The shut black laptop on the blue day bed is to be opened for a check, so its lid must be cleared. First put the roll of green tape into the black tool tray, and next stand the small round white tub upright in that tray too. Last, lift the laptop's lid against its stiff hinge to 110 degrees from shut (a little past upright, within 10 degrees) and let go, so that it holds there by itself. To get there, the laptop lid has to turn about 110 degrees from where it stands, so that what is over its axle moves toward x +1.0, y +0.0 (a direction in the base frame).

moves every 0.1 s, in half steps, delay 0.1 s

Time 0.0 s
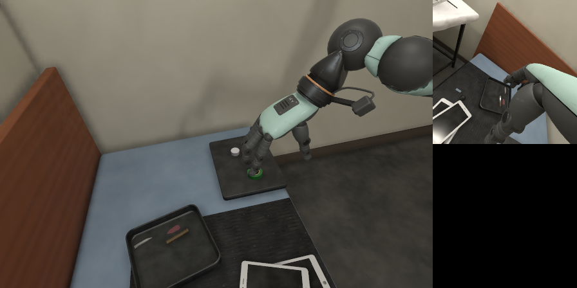C540 R524593341500600500402500481096t515488623i526605624m505606625r484606622l460602603e615569366

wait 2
Rr501490501l500498501
Rr504458494l505476507
Rr505437467l511447495
Rr504449447l512440467
Rr501477457l507461453
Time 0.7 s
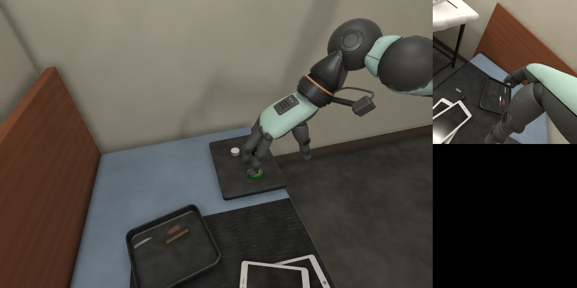C540 R524593341500600500402500481096t515488623i526605624m505606625r488563614l466575610e615569366

Rr500496479l502489466
Rr500499493l499502485
Rr500500495l500501494
Rr500501496l500500496 B501499496
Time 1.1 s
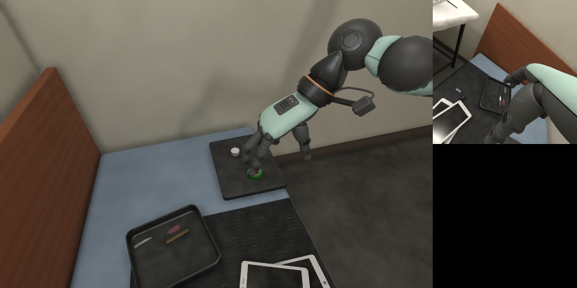C540 R524593341500600500402500481096t515488623i526605624m505606625r489539569l473538562e615569366

B505498487
B510496474
B515493461
B520491449
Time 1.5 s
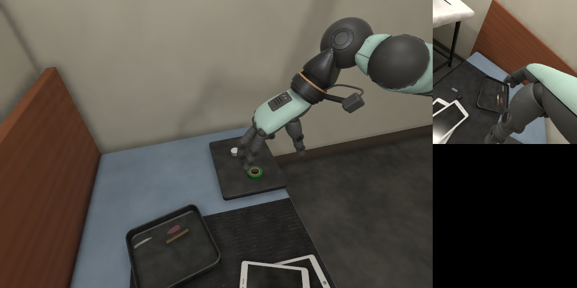C540 R521593346500600500401500485096t515488623i526605624m505606625r489540566l473537560e612569368

B523489440
B525487433
B527486428
B528486426
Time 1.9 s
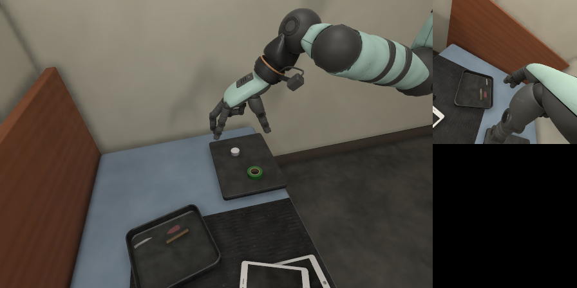C540 R504593377500600500400500506096t515488623i526605624m505606625r489540566l473537560e596569380

B528487426
B527487429
B525488433
B522489441
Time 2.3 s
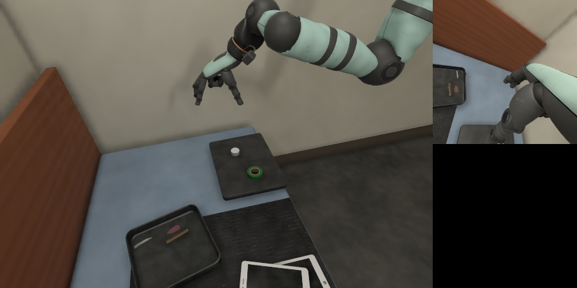C540 R494593408500600500403500525096t515488623i526605624m505606625r489540566l473537560e586569392

B519491451
B515493461
B510495473
B505498487
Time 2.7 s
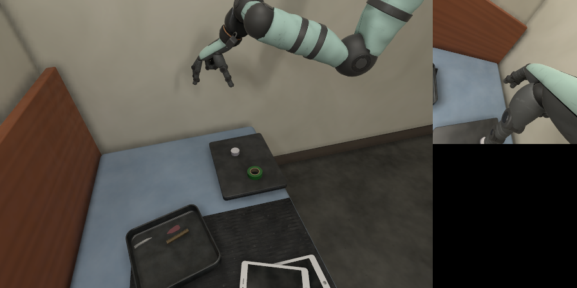C540 R490593435500600500408500540096t515488623i526605624m505606625r489540566l473537560e579569404

hold
hold
hold
hold
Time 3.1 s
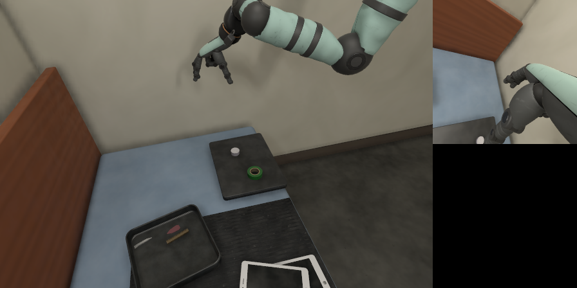C540 R490593438500600500409500542096t515488623i526605624m505606625r489540566l473537560e578569405

hold
hold
R500506500e500506500
R500514500e500514500
R500524500e500524500
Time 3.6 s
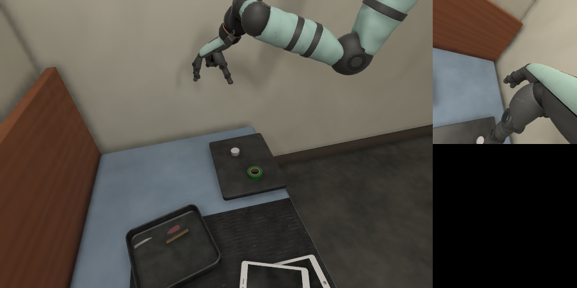C540 R490593439500600500409500542096t515488623i526605624m505606625r489540566l473537560e578569405

R500532500e500532500
R500542500e505540501
R500548500e514546501
R501550502e517546501
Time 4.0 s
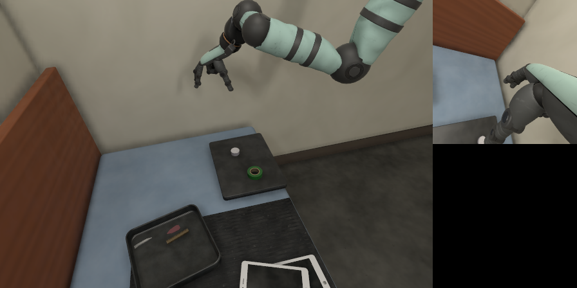C540 R490602438500600500409500542096t515488623i526605624m505606625r489540566l473537560e580579405

R501542502e507542500
R500538500e500540500
R499538498e500540500
R500542500e503542501
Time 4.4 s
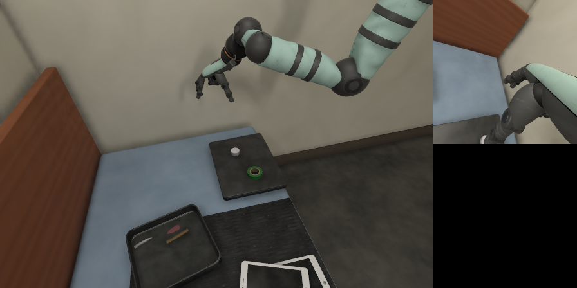C540 R490610439500600500409500542096t515488623i526605624m505606625r489540566l473537560e581586405

R500542500e503542501
R500540500e498540501
R500540500e500540500
R500540500e500540500
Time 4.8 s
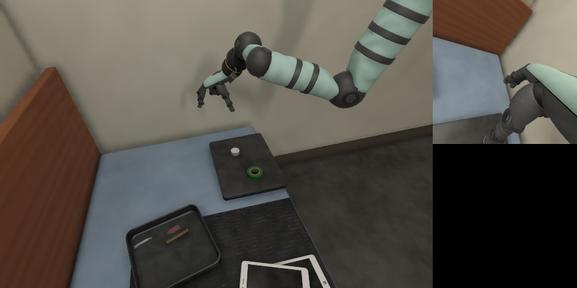C540 R490620439500600500409500542096t515488623i526605624m505606625r489540566l473537560e581595405

R501542502e503542501
R500538500e498540501
R500540500e500540500
R497538499e497540499
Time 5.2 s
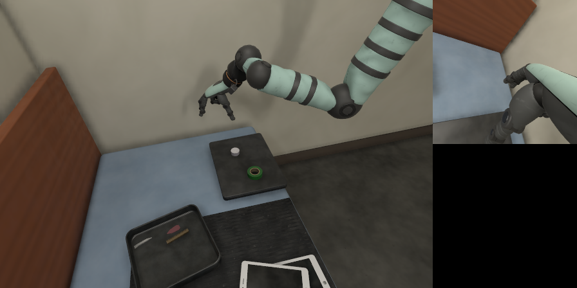C540 R490629439500600500409500542096t515488623i526605624m505606625r489540566l473537560e581604405

R500540500e498540501
R500540500e500540500
R500540500e500540500
R500538500e498540501
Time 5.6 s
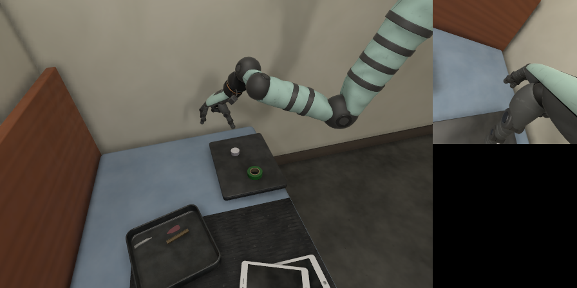C540 R490637439500600500409500542096t515488623i526605624m505606625r489540566l473537560e581613405

R500538500e498540501
R500542500e502542499
R500544500e503542501
R501542502e500542500
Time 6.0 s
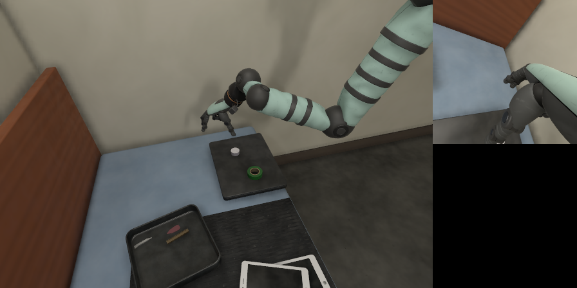C540 R490648439500600500409500542096t515488623i526605624m505606625r489540566l473537560e581624405

R500536500e491538501
R500526500e477532500
R499518498e483522499
R497508499e493510500
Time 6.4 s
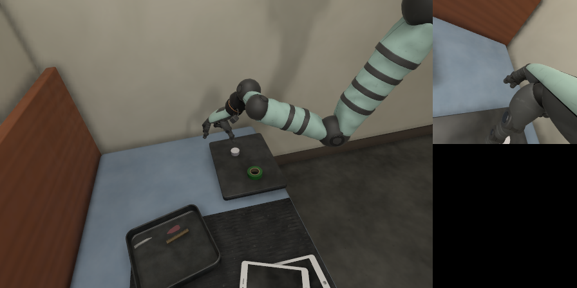C540 R491654439500600500409500542096t515488623i526605624m505606625r489540566l473537560e579630405

hold
hold
R500502500
hold
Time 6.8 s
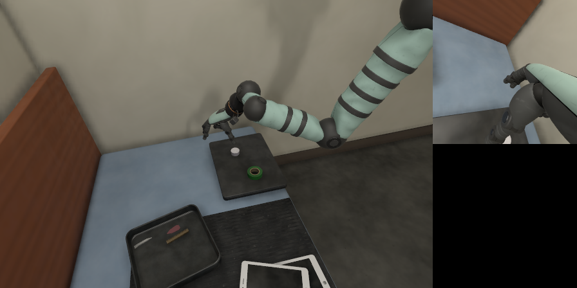C540 R490655439500600500409500542096t515488623i526605624m505606625r489540566l473537560e578631405

Rt500501500i500499500m500499500
R512508497t500504501i500496501m500496500
R529518494500498500500t500504501i500495501m500495500
R549530492t500506501i499493501m500495500
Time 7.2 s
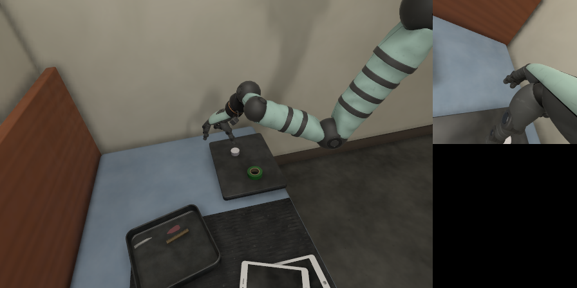C540 R492656438500600500409500542096t515490624i526603625m505604625r489540566l473537560e583633405

R560536492500496500500t500506501m500495500
R564540489t500505500m500495500
R566540486500496500500t500506501i500499500
R565540484t499500500i500501500m500499500
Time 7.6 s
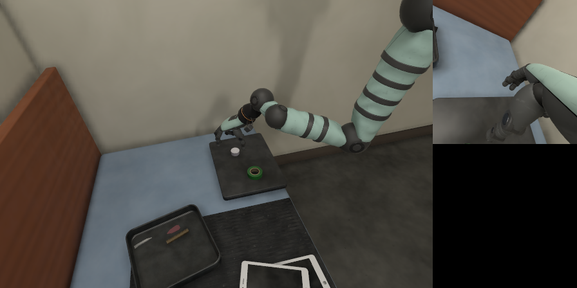C540 R503664437500600500408500540086t515496625i525597626m505598625r489540566l473537560e599637404

R568550485498496501500t500504501i500499500m500498500
R568560485498494501500t500499499i500500499m500499500
R558566484
R538564486498496501500
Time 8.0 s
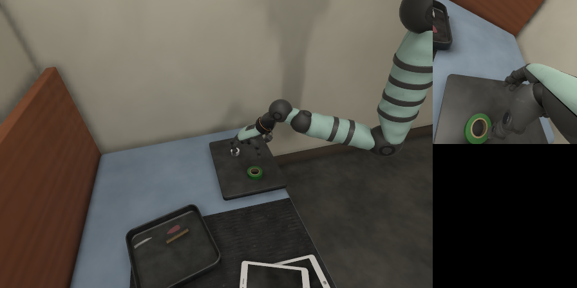C540 R518675434501600500407500537081t515500625i525596626m505596625r489540566l473537560e621638400

R519554493500496500500
R509542499t500499500
R504524500500498500500
hold
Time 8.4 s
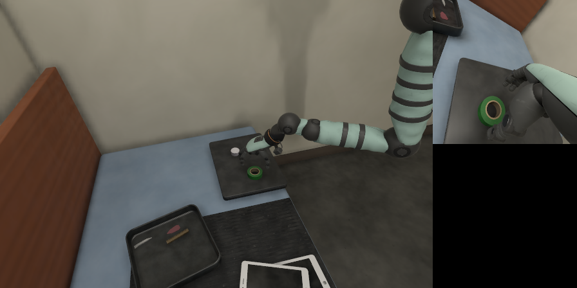C540 R524687432501600500406501535084t515498624i525596625m505596625r489540566l473537560e627637397

hold
R498500501
R498502501
R501514502
R501528502
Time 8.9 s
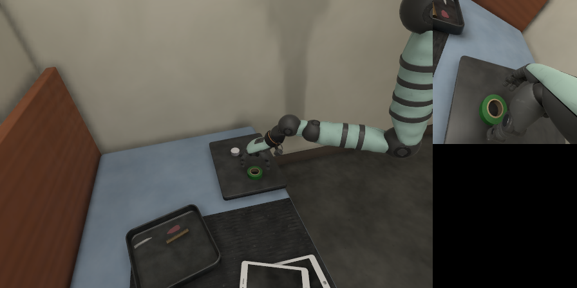C540 R524688432500600500406500534084t515497624i525596625m505596625r489540566l473537560e628637396

R500540500
R500542500
R501536502
R501526502
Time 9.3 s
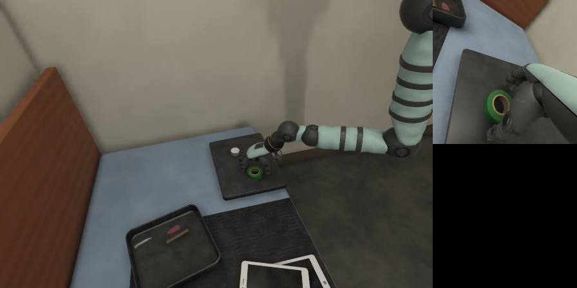C540 R524695432501600500406501534084t515497624i525596625m505596625r489540566l473537560e627637396

R500514500
Rm500501500
hold
Rt500503500i500496500m500498500
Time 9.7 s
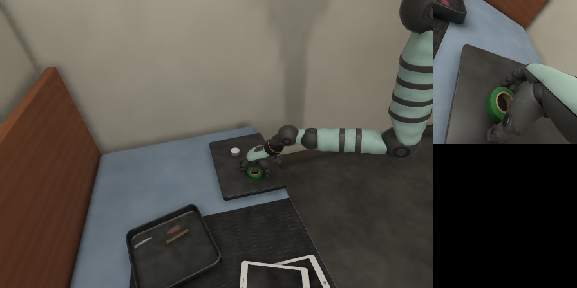C540 R524699432500600500406500534084t515497624i525596625m505595625r489540566l473537560e627637396

Rt500507500i499493500m500494500
Rt500510500i499490500m500490500
Rt500511500i499490500m500488500
Rt500511501m500488501
Rt500506501i499494501m500495501
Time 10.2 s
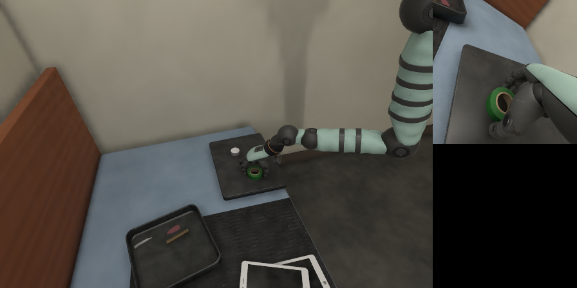C540 R524699432500600500406500534066t515506624i524586625m505587624r489540566l473537560e627637396

Rt500504500i500495500m500496500
Rt500501500i500499500m500499500
Rt501507500i500497500m500497500r500500498l500500499
Rt501513499i500495500m500495499r500500497l500500497
Rt501515499i500494500m500494499r500500497
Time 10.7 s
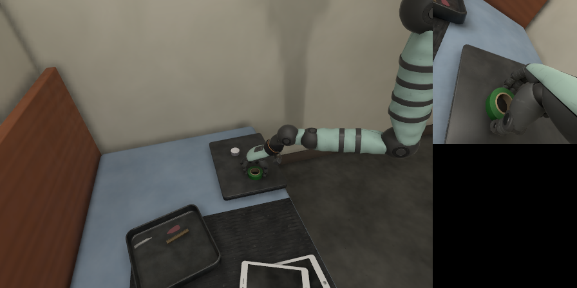C540 R524698432500600500406500534057t515510625i524582625m505582625r489540565l473537559e627637397

Rt501515499i499491500m500492499r500500497l500500497
Rm500491499r500500497l500500498
Ri499491499r500500497l500500498
Rr500500497l500500498
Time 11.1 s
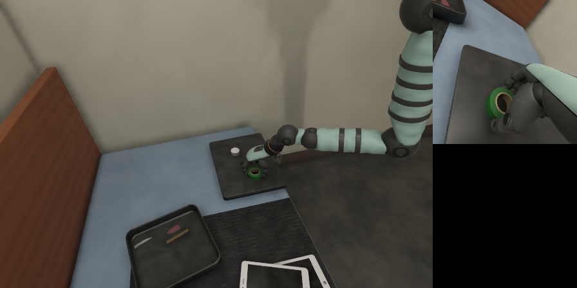C540 R523698432500600500406500534055t515511625i524581626m505581625r489540561l473537555e627637396

R504502500
R504484500500496500500t501515498r500501497l500501498
R503462498500492500500
R495440491500490500500
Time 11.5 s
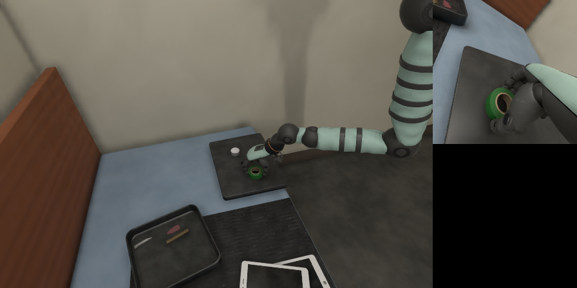C540 R524695432500600500405500531055t515510624i524580625m505580625r488541557l473538553e627637396

R483428480500488500500m500493499r500501499l500501499
R467436457500484500500
R452456433499482498500
R443478418499482498500r500501499l500501499
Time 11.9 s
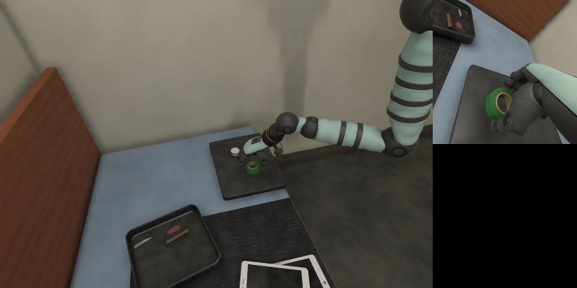C540 R519683425500600500402500522055t515510624i524580625m505580625r488542556l473539552e626637397

R439492411500482500500
R439498411500482500500
R440500412498482501500
R439500411498480501500
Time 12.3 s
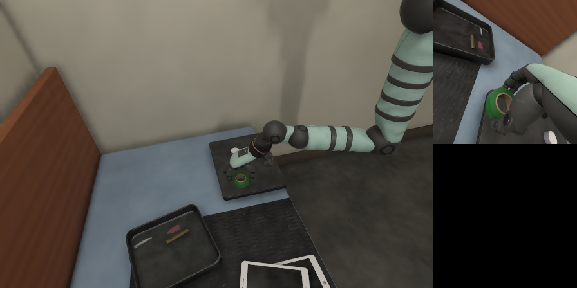C540 R506681406501600500400501509055t515510624i524580625m505580625r488543555l472540551e616638402

R440500412500480500500
R440500412500482500500
R439500411498482501500
R440500412498482501500
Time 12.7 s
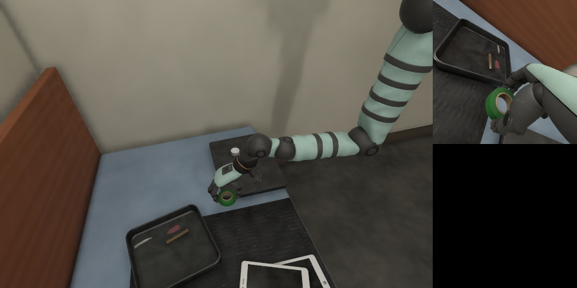C540 R492681387501600500400501494055t515511624i524580625m505580625r488543555l472540551e603637401

R441498414498482501500
R440498412500482500500
R440500412500482500500
R440506412498482501500
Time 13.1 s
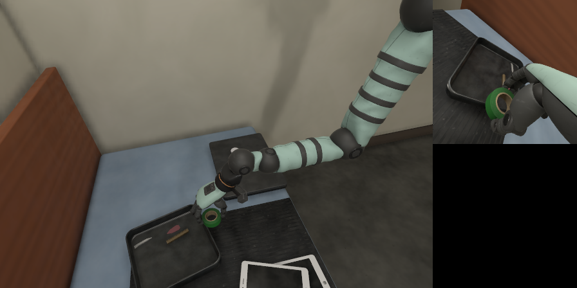C540 R477681365501600500402501478055t515511624i524580625m505580625r488543555l472540551e583632394

R441516419498482501500
R451530434498484501500
R460542449498486501500
R473544467500488500500
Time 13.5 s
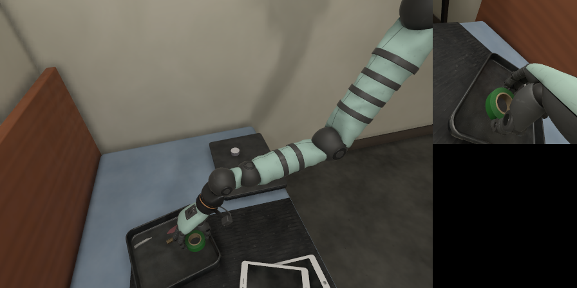C540 R466687349501600500406501466055t515511624i524580625m505580625r488543555l472540551e568625388

R481536481501492502500
R490520492499496503500
R499508498
hold
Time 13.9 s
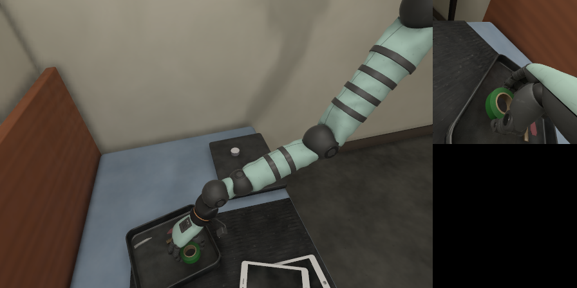C540 R464692347500600500407500463055t515511624i524580625m505580625r488543555l472540551e564622386

hold
R498514501
R498532501
R500542500
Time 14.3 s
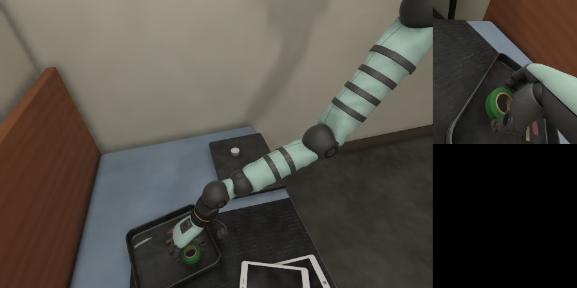C540 R463694347500600500407500463055t515511624i524580625m505580625r488543555l472540551e563622386

R500542500
R500536500
R500526500t500511500i500495500m500494499
R500514500t500504500i500498500m500498500
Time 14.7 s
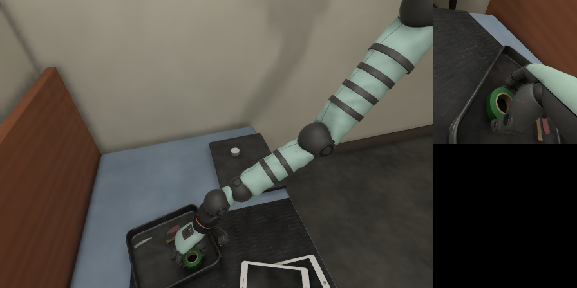C540 R463703347500600500407500463055t515511624i524580625m505580625r488543555l472540551e560619385

Rt500499500i500501500m500501500
hold
Ri500501500m500502500
Rt500499500i500501500m500502500
Rt500497500i500504500m500504500
Rt500493500i501509500m500509500r500499503l500499502
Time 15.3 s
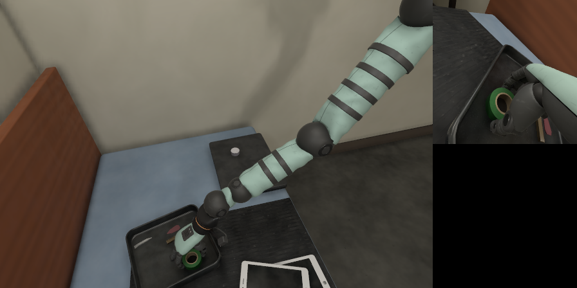C540 R463703347500600500407499463059t515508624i524582625m505582625r488543555l472540551e559618384

Rt500489500i501513500m500513500r500499505l500499504
Rt501490499i501511499m500513500r500499506l500499504
Ri500504499m500510500r500499506l500499505
Rt500501500i500499500r500499505l500499504
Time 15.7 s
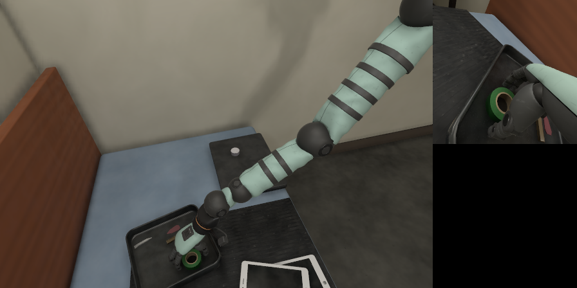C540 R463703347499600500407499463080t515499624i525594625m505592625r488542560l473539555e559618384

Rt500503501i500497501r500499504l500499504
Rt500504501m500502501
Rm500501501
Rt500508501i500496500m500496501r500500499l500500499
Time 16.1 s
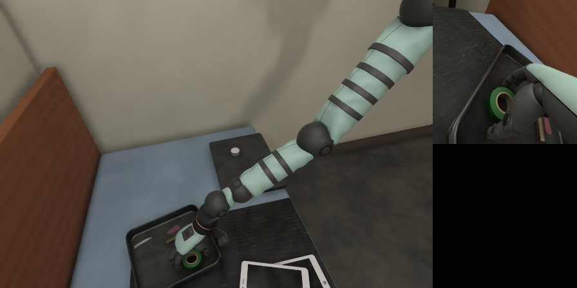C540 R463703347499600500407499463081t515499624i525593626m505597625r489540565l473538559e559618384

Rt500513500i500493500m500493500r500500497l500500497
R503500501t500515500i499493500m500491500
R503484501501504497500t500513500r500500497l500500497
R503462501500508500500t500493500i500504500m500501500r500500503l500500502
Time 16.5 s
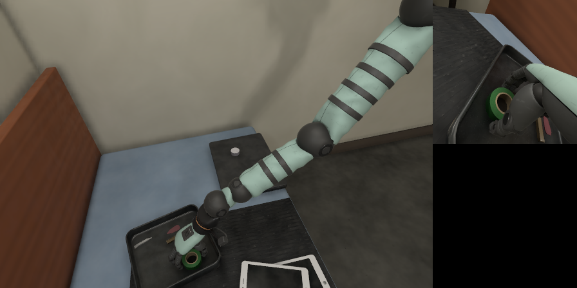C540 R463703347500600500407500463064t515509625i524586626m505591625r489540563l473538557e559618384

R501438502500510500500t500486499i501507499m500504500l500500503
R503440505500510500500t500487499i501506500
Rt500495499r500500501
R500494500
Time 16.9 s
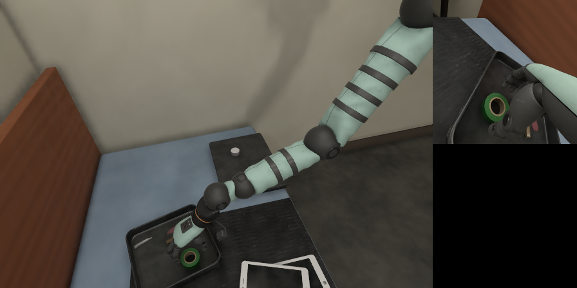C540 R464692347500600500405500469075t515502624i525592625m505592625r489540566l473538559e565623385

R500500500t500501500
hold
hold
R508482516500504500500t500504500i500499500m500497500
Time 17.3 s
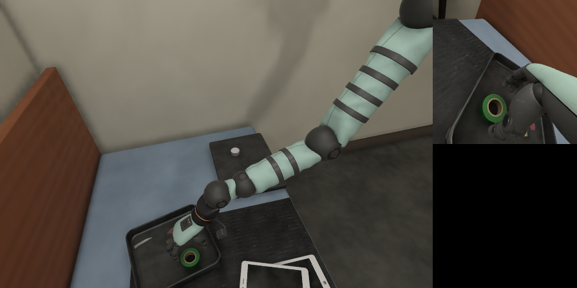C540 R464691347500600500405500470076t515501624i525592626m505592625r489540566l473538559e565623385

R516464535500510500500t500507500i500496500m500495500
R524460555500512500500m500495500
R528464570500514500500t500505500i500496500m500495500
R530474585500516500500i500496500
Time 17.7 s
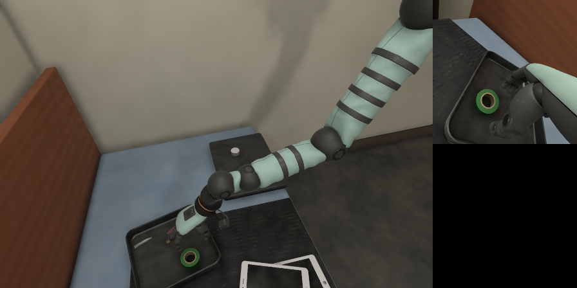C540 R467685354500600500403499475067t515507624i524589626m505588625r489540566l473538559e571627388

R533486592500518500500i500496500
R533496597502518499500t500504500i500499500m500498500
R532500595501518497500t500500501i500498500m500499500
R530500596499518498500t500499500i500499500
